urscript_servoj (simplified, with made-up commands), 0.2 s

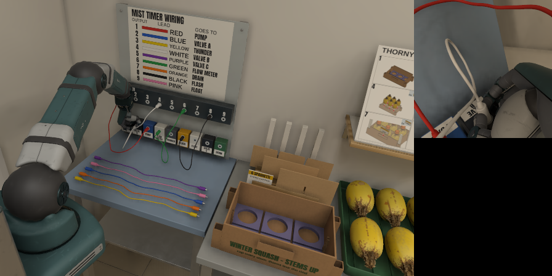R joints -29 63 59 33 -93, 714 318 78, 61 -35 -71, -20 80 -57, 0, tips 18 36 106, 19 58 108, 7 46 63. Torso joints 705. Camera -190 -500 779, 76 39 -52, 50 -86 9
servoj([-0.4992, 1.1083, 1.0294, 0.5720, -1.6312])
rq_move(254)
set_thumb([0.018, 0.036, 0.106])
set_index([0.019, 0.058, 0.108])
set_middle([0.007, 0.046, 0.063])
set_torso([0.705])

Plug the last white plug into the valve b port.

servoj([-0.4992, 1.0971, 1.0420, 0.5648, -1.6292])
rq_move(255)
set_thumb([0.019, 0.038, 0.105])
set_index([0.020, 0.056, 0.107])
